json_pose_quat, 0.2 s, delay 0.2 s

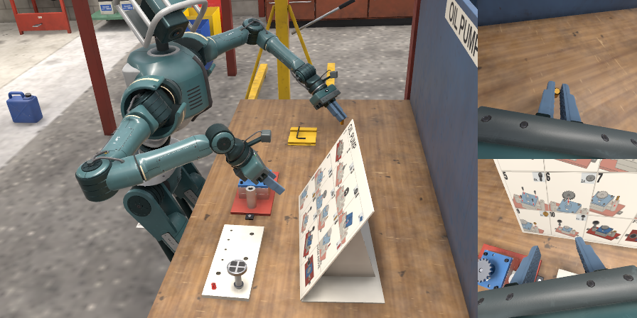R 408 -350 1026, 58 27 -77, 43 -90 0, 58. L 584 220 940, 64 -42 -64, -55 -83 -1, 10. Base. Camera 556 -1417 1743, -19 84 -51, 98 17 -8
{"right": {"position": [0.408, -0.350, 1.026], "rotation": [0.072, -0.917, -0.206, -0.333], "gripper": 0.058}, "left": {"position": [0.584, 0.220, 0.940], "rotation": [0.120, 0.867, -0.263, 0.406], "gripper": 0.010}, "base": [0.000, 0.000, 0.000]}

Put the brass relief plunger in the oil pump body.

{"right": {"position": [0.408, -0.350, 1.027]}, "left": {"position": [0.530, 0.133, 0.954], "rotation": [0.149, 0.845, -0.326, 0.396], "gripper": 0.000}}
